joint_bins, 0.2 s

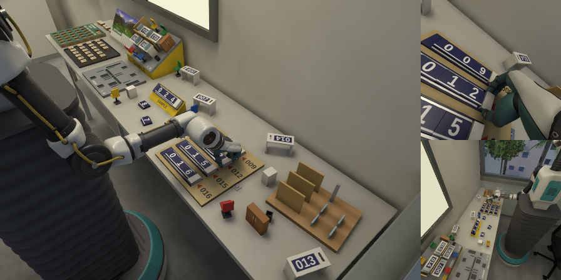R joints 9 9 78 8 -50 3, 495 -305 32, 0 1 -100, 100 -7 0, 36, tips 14 22 124, 23 73 125, 4 73 125, -10 43 56, -22 42 51. Torso joints 458. Base. Camera 27 -802 754, 46 57 -68, 77 -64 -1

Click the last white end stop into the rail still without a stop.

128 127 127 127 129 128 55 129 129 127 128 127 127 128 128 128 128 128 128 128 128 128 128 128 128 128
